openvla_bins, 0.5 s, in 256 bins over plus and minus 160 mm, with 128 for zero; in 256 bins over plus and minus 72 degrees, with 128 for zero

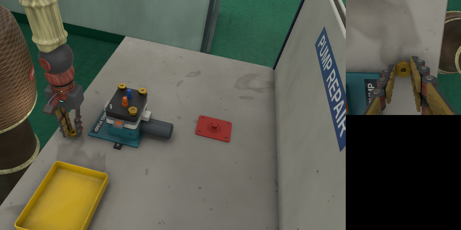R -322 48 908, -10 70 71, -98 -19 4, 25. Camera 737, 10 -70 -71

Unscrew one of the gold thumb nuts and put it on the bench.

127 130 130 127 131 131 67
